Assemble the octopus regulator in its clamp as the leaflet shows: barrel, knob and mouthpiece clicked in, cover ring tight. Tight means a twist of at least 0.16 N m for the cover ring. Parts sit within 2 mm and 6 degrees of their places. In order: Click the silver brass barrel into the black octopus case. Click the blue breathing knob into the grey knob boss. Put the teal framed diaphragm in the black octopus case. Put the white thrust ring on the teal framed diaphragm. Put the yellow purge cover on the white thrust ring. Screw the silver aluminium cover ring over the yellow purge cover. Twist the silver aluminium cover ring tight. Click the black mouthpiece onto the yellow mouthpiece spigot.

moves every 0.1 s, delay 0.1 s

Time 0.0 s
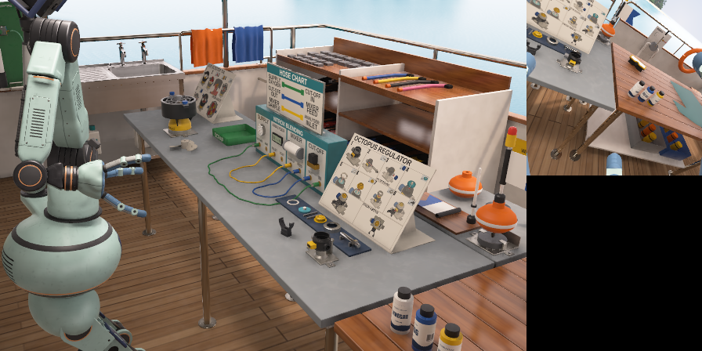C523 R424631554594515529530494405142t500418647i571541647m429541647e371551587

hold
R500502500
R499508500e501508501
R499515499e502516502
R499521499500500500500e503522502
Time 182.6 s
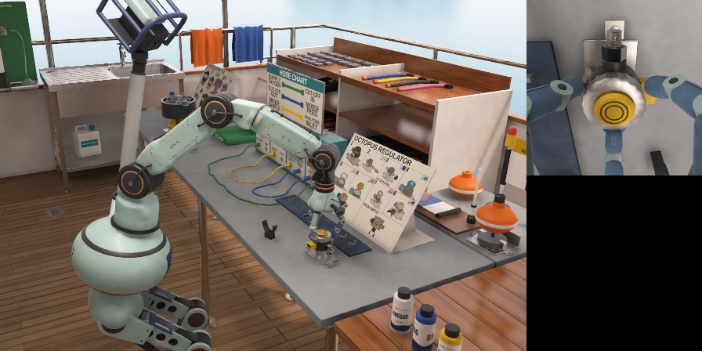C523 R545701617500600501400500498063t500461646i534520646m465519647e468611643

R500500500500445500500
R500500500500445500500
R500500500500446500500
R500500500500445500500
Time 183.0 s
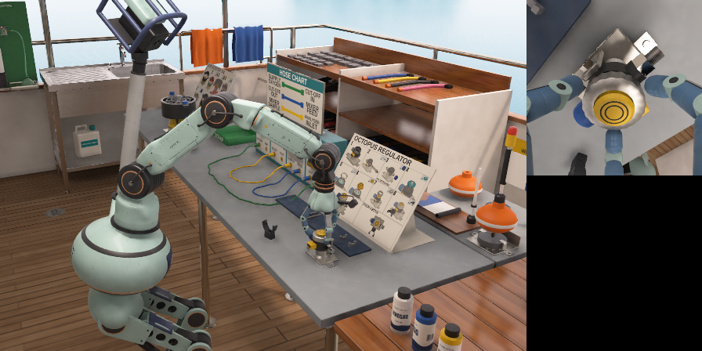C523 R545701617500600501433501426063t500460646i534520646m465520647e468611643

R500500500500445500500
R499500500500458500500
R500500500500480500500
hold
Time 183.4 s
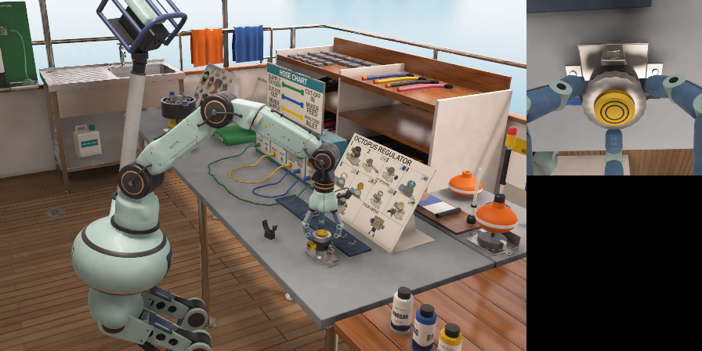C523 R545701617500600500495500400063t500460646i534520646m465520647e467610643

R500500500
Rt500505500i496498500m505498500
hold
Ri496498500m505498500
Rt500499500i499500500m505497500
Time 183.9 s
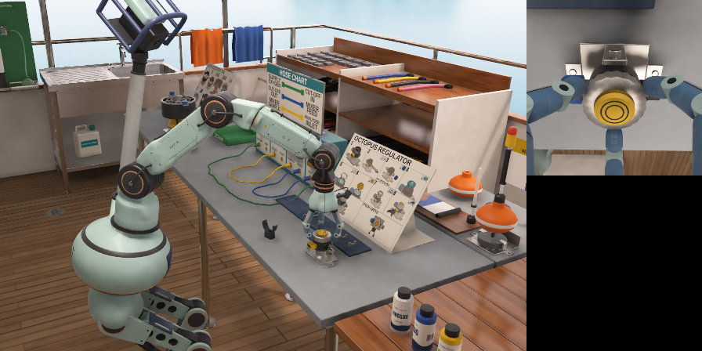C523 R545701617500600500497500400057t500463646i532518646m468518647e467610643

Rt500504499i495497499m505497498
Rt500511497i487492496m513492495
Rt500517495i480488492m520489492
Rt500517495i479488492m521488492
R500500500500512500500
R500500500500534500500
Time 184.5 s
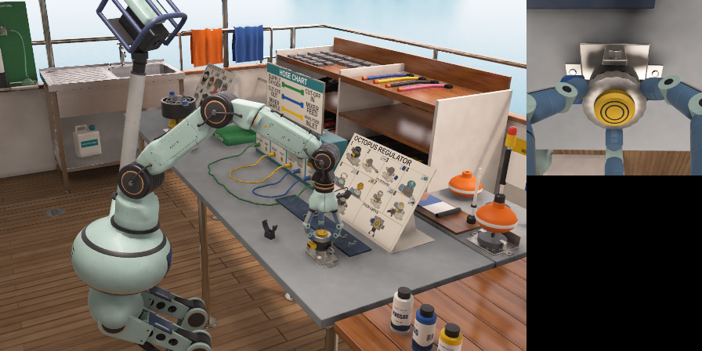C523 R545701617500600501494501400053t500465646i530517646m471517646e467610643

R500499500500549500500
R500499500500554500500
R500500500500554500500
R500500500500555500500
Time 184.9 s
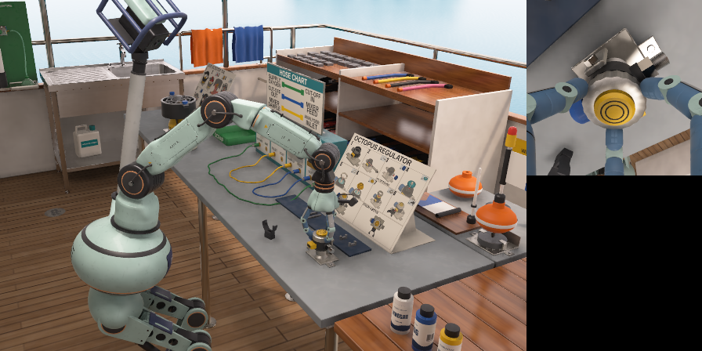C523 R545701617500600501437501422053t500465646i530517646m471517646e467610643

R500499499500555500500
R500499499500555500500
R500499499500543500500i478491492m518486492
R500499500500521500500i477495492m516482492
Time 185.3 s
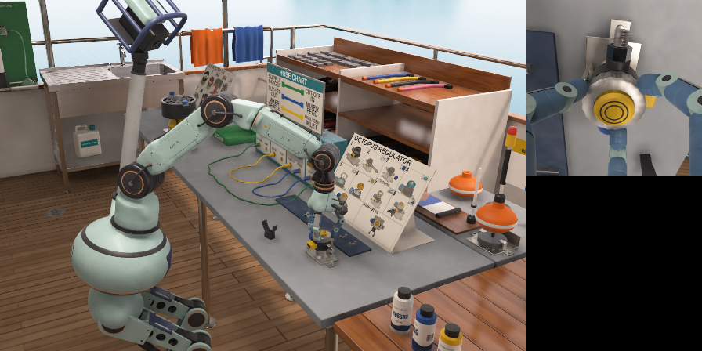C523 R545701617500600501400500501053t500465646i532512646m474522646e467610643

Ri475499493m514478492
Ri474502493m512475492
hold
Rt500508498i487499497m508488497
Rt500501500i500499500m501501500
Rt500498500i502501500m499502500
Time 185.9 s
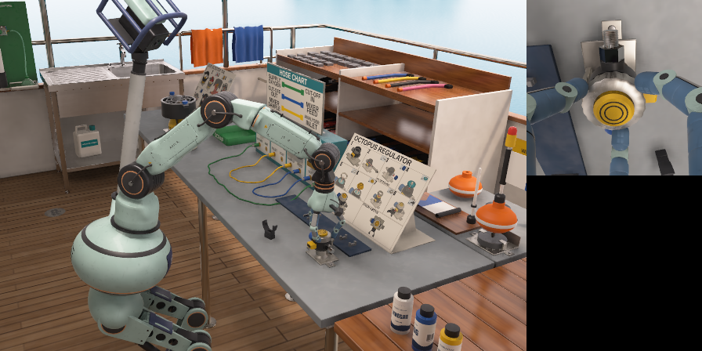C523 R545701617501600501401500510053t500465646i532510646m474523646e467610643

R500500500t500496500i503503500m497502500
Rt500494500i504506500m493501500
Ri502509500m492498500
Rt500498500i500507500m494497500
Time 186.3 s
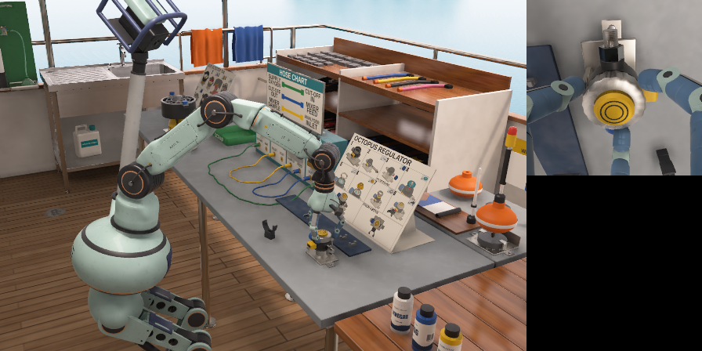C523 R545701617501600501401500511059t500462646i536511646m472525646e467610643

Ri499505500m496496500
R500499500
R500496500
R500490500
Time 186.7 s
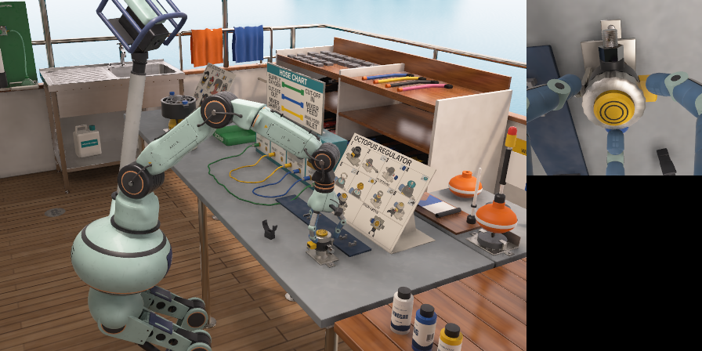C523 R545701617500600501401500512067t500459646i536519646m465522647e467610643

R500483500
R500478500i500501500
R500474500
R500476500
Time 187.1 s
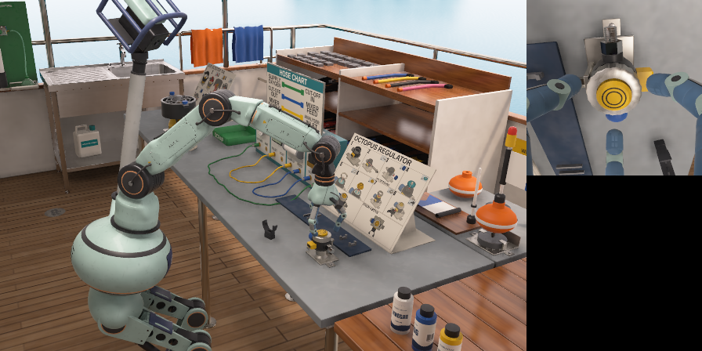C523 R545696617501600501401500512067t500459646i536520646m465521647e466609644

R500483500
R500490500
hold
hold
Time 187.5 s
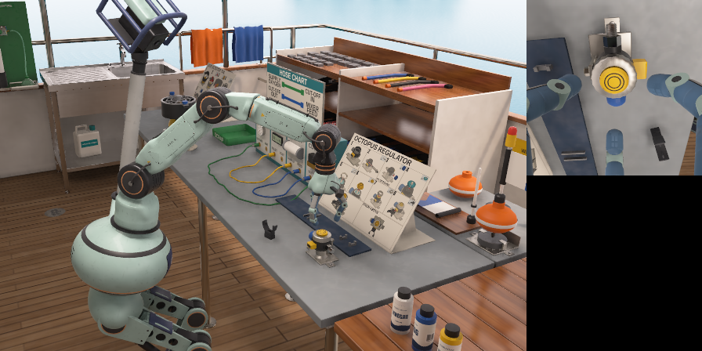C523 R545686617501600501401500512067t500459646i536521646m465521647e464607644

hold
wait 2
R500501500
hold
hold
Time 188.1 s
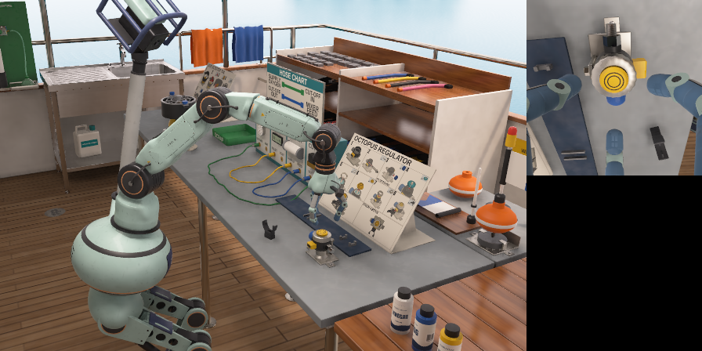C523 R545686617500600501401500512067t500459646i536521646m465521647e464607644

hold
R500500500500498499500t500502500i498499500m502498500
R499499501500494499500t500507499i491495499m509494498
R497497502499489498500t500502500i497498500m503498500
R495496503499485497500t500509498i489494497m511494497
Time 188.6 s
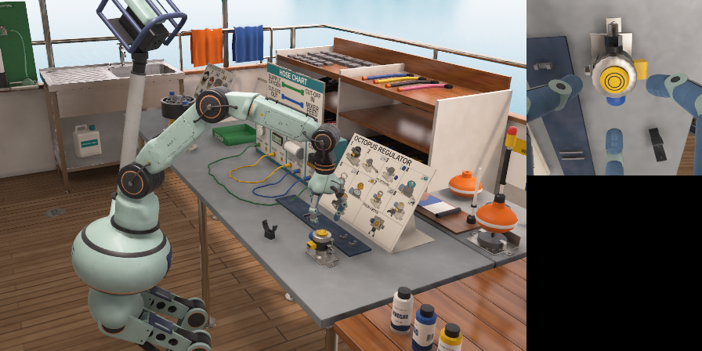C523 R545686617501600501400501508061t500461646i534519646m467519646e464607644

R493494504500480495500t500499501i502501501m498501501
R492494505500476494500m497502501
R491495505499474494500
R491496506498473494500
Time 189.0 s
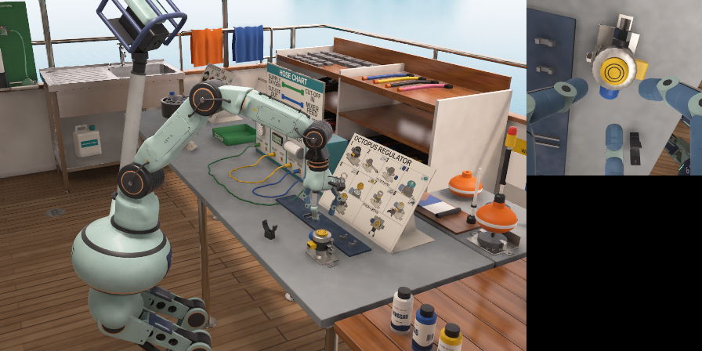C523 R543684619508600502403508479055t500464647i530517646m470517646e458601646

R491497506498473494500
R490497506497474493500
R490498506496474493500
R489498506496473493500
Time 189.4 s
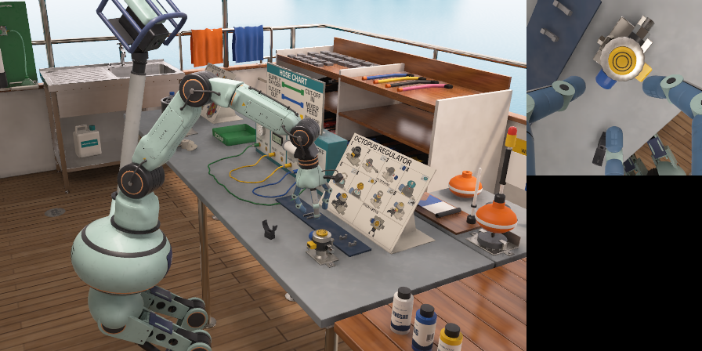C523 R539683622517598503420516442059t500462647i533519647m468519647e451595649

R490499506495473494500
R490500506494474494500
R490501507494474493500
R490501507494474493500
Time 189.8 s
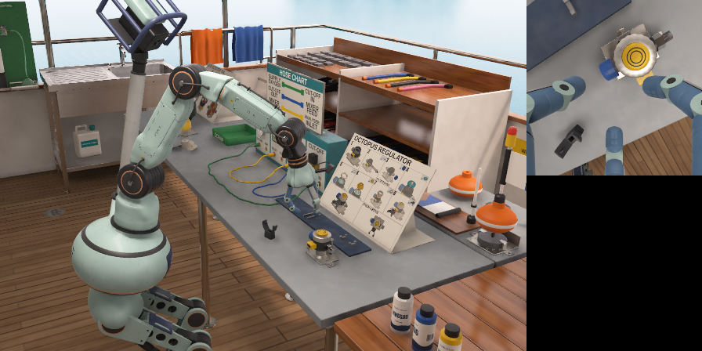C523 R535682624526596504452516414059t500462647i533519647m468519647e443590652

R489501507493474493500
R490501506492475493500
R490501506492476493500
R490502506492476493500
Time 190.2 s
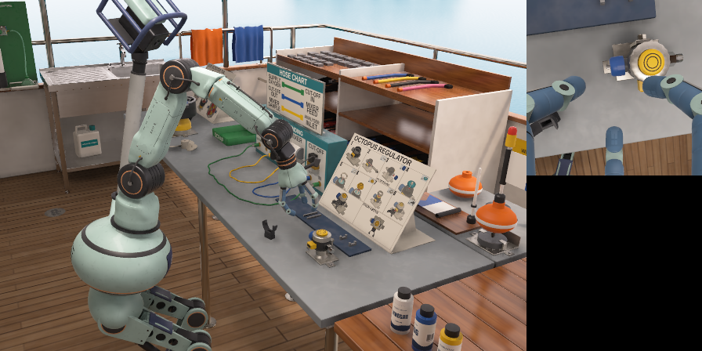C523 R530683627535593505489510401059t500462647i533519647m468519647e436587654

R491502506492477493500
R491502506491477494500
R491502505490477494500
R491503506490477495500
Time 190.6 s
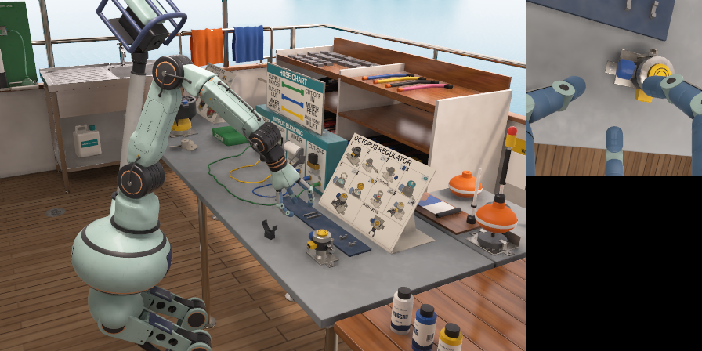C523 R526683630543590507525496403059t500462647i533519647m468519647e431584656

R490503506490476496500
R490503507490475496500
R490503507490475496500
R490504507489474497500
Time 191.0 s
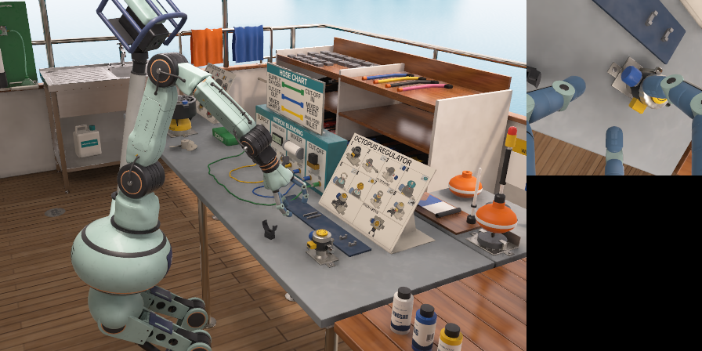C523 R523684632546588509553481417059t500462647i533519647m468519647e427583658

R490505506489474498500
R490505507489474499500
R490505507489473499500
R490504507489473499500
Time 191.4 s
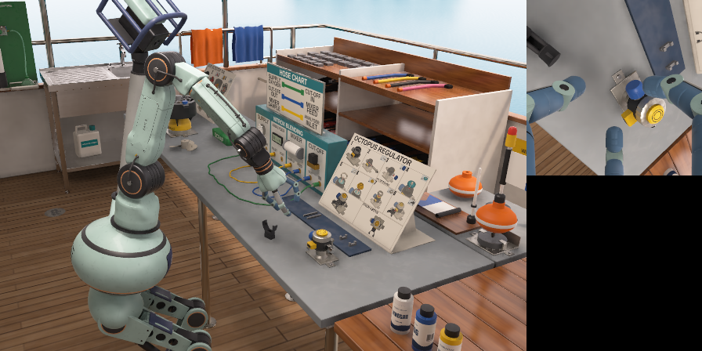C523 R518686635546588512578466447059t500462647i533519647m468519647e425583659

R490505506490474500500
R490506507490474500500
R491506506490474500500
R491505506491473499500
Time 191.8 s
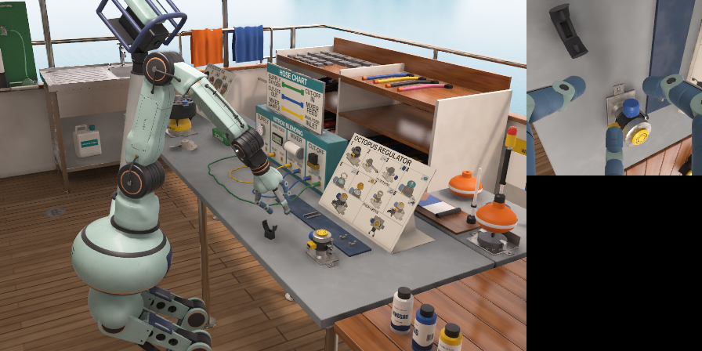C523 R513689639541590516591459493059t500462647i533519647m468519647e424582659

R491506506492473499500
R491507506491474499500
R491507507491474499500
R491507506492474499500
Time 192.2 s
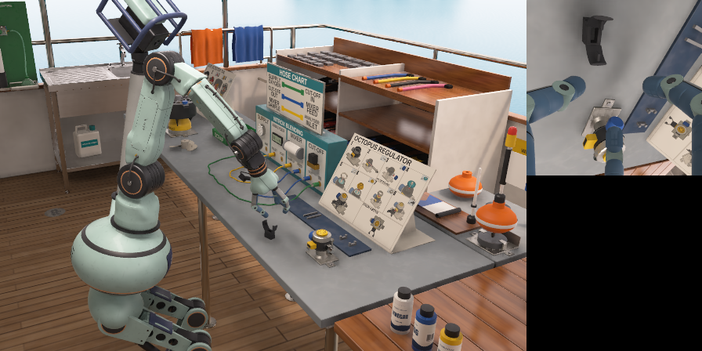C523 R509692642536591519584460535059t500462647i533519647m468519647e424582659

R491507506492473499500
R492508506492474499500
R493508505493474499500
R493508505493475499500
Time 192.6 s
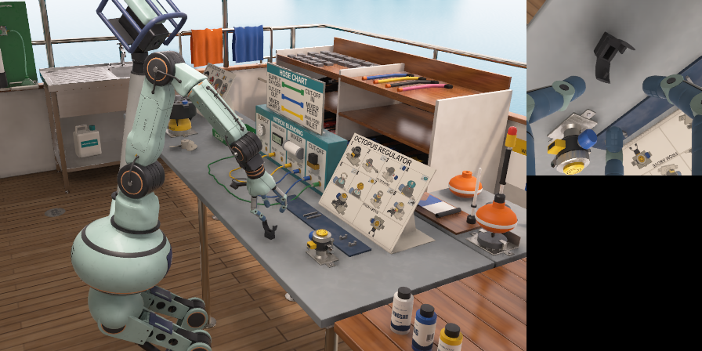C523 R505695644530593520562465570059t500462647i533519647m468519647e424582659

R494507504494479499500
R495506503496483499500
R497505502497488499500
R499503501498493500500
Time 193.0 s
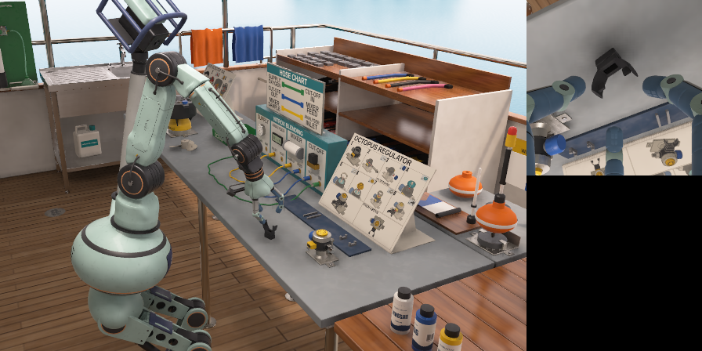C523 R502698646525595521535471589059t500462647i533519647m468519647e426583659

R499501501499497500500
hold
R500500500
hold
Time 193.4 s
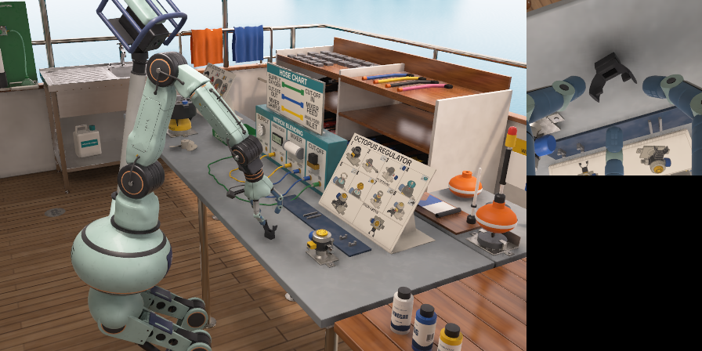C523 R502699647524595521529473592059t500462647i533519647m468519647e426583659

hold
R501505500
R502512501
R503522503
R504528504t500506500i495498500m504497500
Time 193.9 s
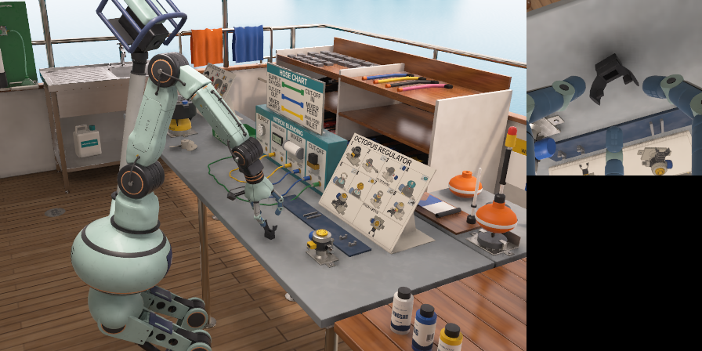C523 R502701647524595521529473592059t500462647i533519647m468519647e428584658

R503526503
R502520503t500506500i495497500m504497500
R502515502t500505500i495497500m504498500
R502511502m504498500
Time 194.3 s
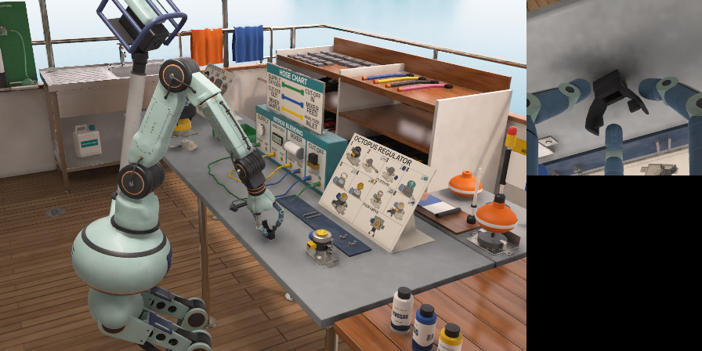C523 R504711648524595521529473592050t500467647i529517647m471517647e437587656

R501509501t500508497i491495497m509495497
R501507501t500501500i499499500m502499500
R501505501
R501503500
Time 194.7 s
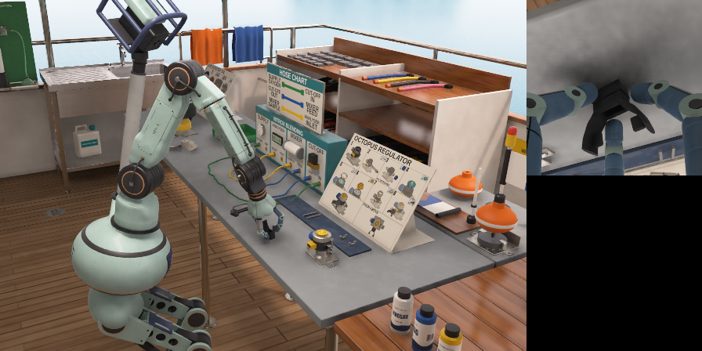C523 R505716649524595521529473592035t500475645i522513645m478513645e440588655

Rt500499500
R500501500
Rt500505500i495497500m505497500
Rt500511500i489494500m510494500
Rm510494500
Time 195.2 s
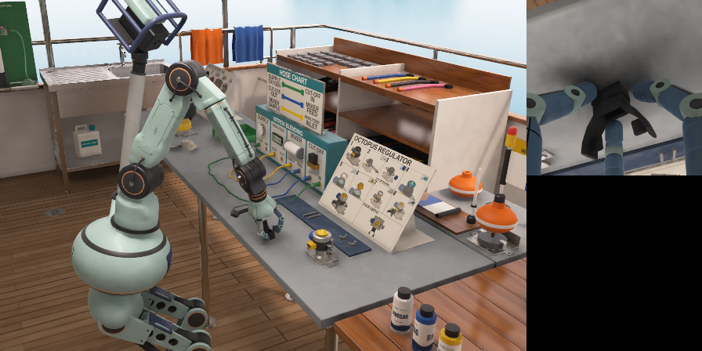C523 R505717649524595520529473592039t500473646i524514647m476514647e441589655

Rt500506498i491495496m509495496
Rt500515491i479488486m521488486
Rt500525484i469482475m532482475
Rt500526483i471483477m530481476
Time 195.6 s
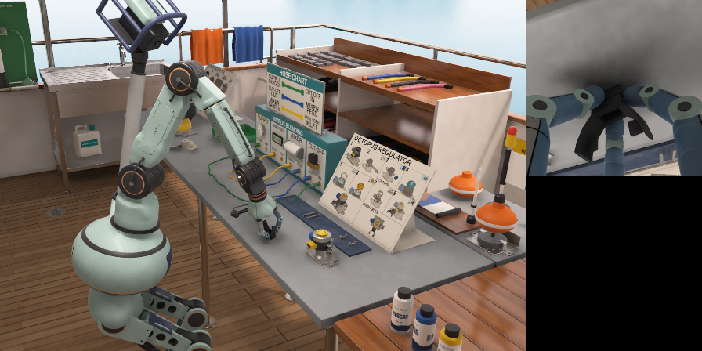C523 R505717649524595521529473592019t500482646i514508645m485510645e441589655

Rt500525485i475485481m528480478
Ri476486482m527480478
Rm527479478
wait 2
R500498500t500525485m526478478
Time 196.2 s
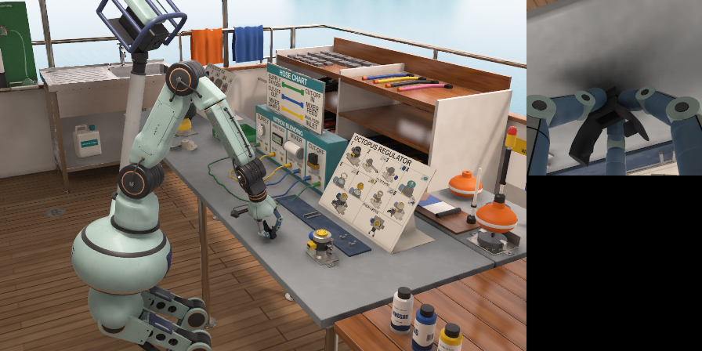C523 R505717649524595521529473592015t500483645i511506643m487510644e441589655

R500496500
R500493500
R500490499501502500500
R500486499503505501500i477486483m526477478
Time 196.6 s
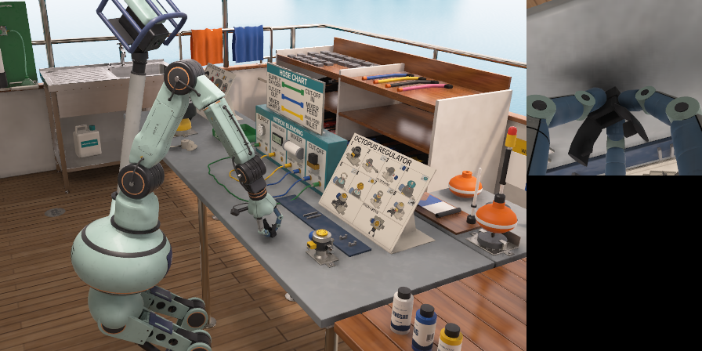C523 R505715649524595521529473592015t500483645i511506643m486510644e439588655

R501484498505509501500
R501484496508514501500
R502484494511517501500t500526484m526477477
R502485492513520501500
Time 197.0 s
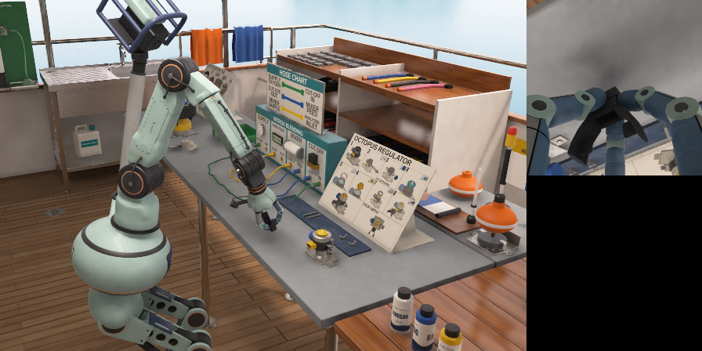C523 R505709648526593524542466585015t500483645i511506643m486509644e435586656

R503486492515523502500i478486484m526476477
R503487491515523504500
R504488490515521505500
R504489489515521507500
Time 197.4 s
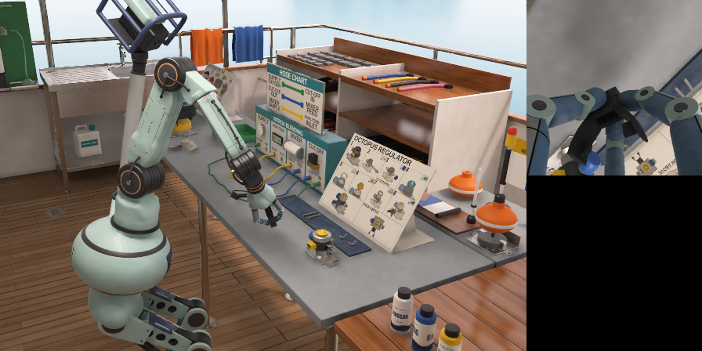C523 R507702644533588535569452554015t500483645i511506643m486509644e433586654

R504490488516521509500t500527483i479487485
R504492488515519511500
R505493488515518512500t500527482m526475476
R505494488515519513500
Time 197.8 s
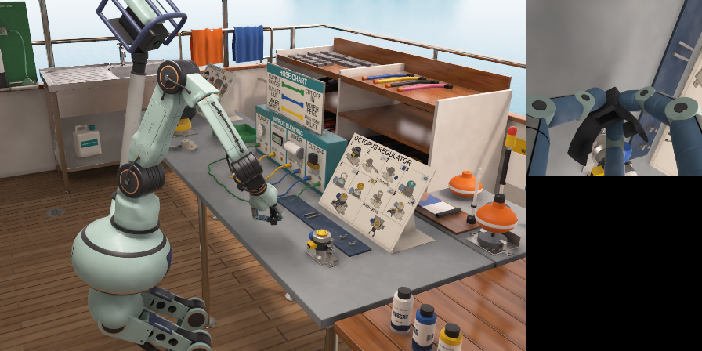C523 R508697639532583545588456518015t500483645i511506643m486509644e436587650

R505495487515519513500
R505496486515520512500t500527483i481487486
R505496485516520511500
R505497485516520510500
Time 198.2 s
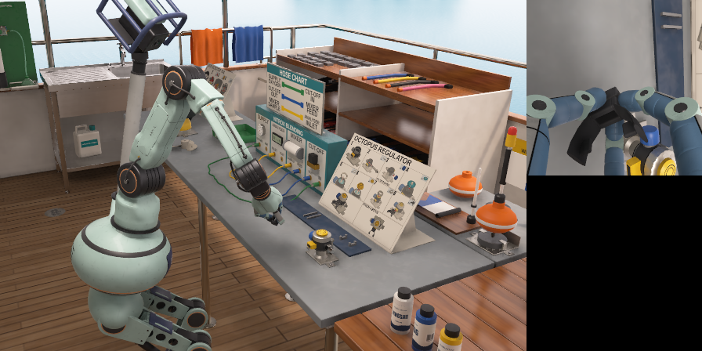C523 R511695634532578555595473482015t500483645i510506643m485509644e441590644

R506499484516521509500
R505500484516521508500
R505501485516521508500i482487487m526474475
R505502485516520507500
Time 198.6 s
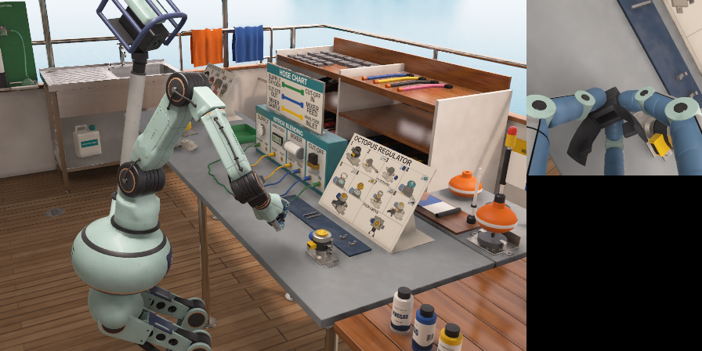C523 R513694627540568562586495450015t500483645i510506643m485509644e444593637

R506503484516520507500
R506504484517520507500t499526483i483487488
R505505485517520506500
R504506485518520506500
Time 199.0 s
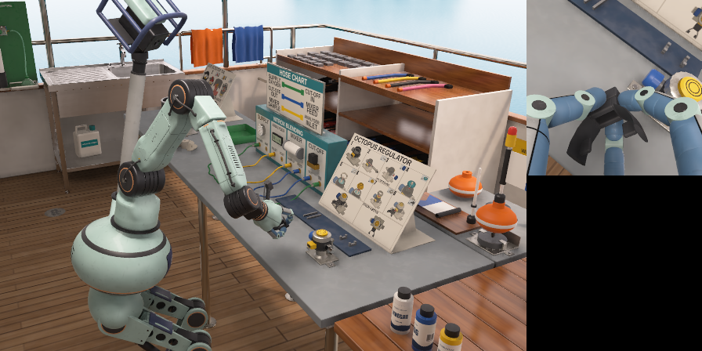C523 R516695620552557564566520428015t500483645i511506643m485508644e447597630

R504506485518519506500
R505507485518519505500t499527482i484488489m525474475
R505509486519519504500
R505510487520518504500
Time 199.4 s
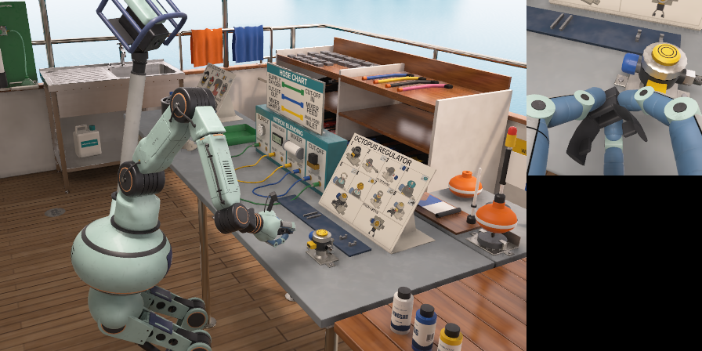C523 R519697613566545561541546421015t500482645i511506643m485508644e449602623

R505511487520518504500
R504513488520518503500
R504514489520517502500t499527483i485488490
R506514492518515501500
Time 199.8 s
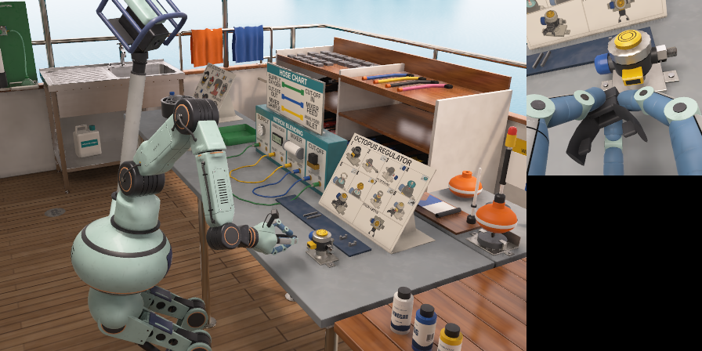C523 R521702607579531553518571432015t500482645i510506643m485508644e452608616

R507514495514513501500
R507512498510509501500
R506509500507506500500t499523487i492492495m520477482
R505507501t499520489i496493497m517479485
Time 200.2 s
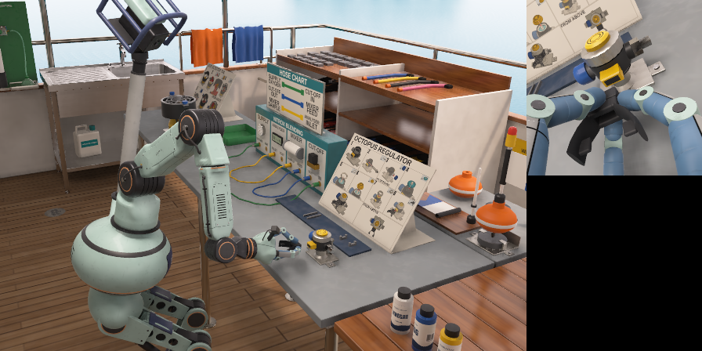C523 R524707605587522545507583445015t500482645i511506644m485508644e455615612

R504504502501501500500t499522488
R503502502t499524485
hold
R500500500
